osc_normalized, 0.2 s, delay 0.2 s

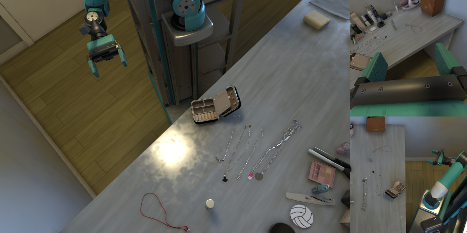R 369 -444 1046, 98 -3 -21, -4 -100 -6, 94. Camera 944 -364 1637, -46 8 -89, 36 93 -10

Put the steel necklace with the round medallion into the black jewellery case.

[0.077, 0.005, -0.024, -0.004, 0.019, 0.056, -1.00]
